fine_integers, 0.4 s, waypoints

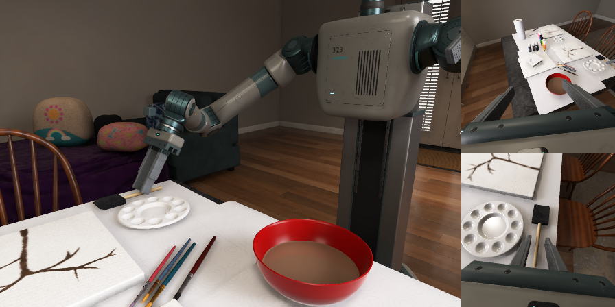R 696 -303 24, 55 0 -83, 0 -100 0, 37. L 521 392 345, 76 -23 -61, -27 -96 2, 128. Camera 1027 439 327, -64 -72 -27, -74 67 -2
69646,-30254,2354,-30067,30,-9098,3655,52054,39153,34504,26753,-3517,13183,12800

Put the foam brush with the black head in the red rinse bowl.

69819,-30287,1977,-30060,35,-9126,3655,52056,39145,34501,26750,-3524,13199,12800
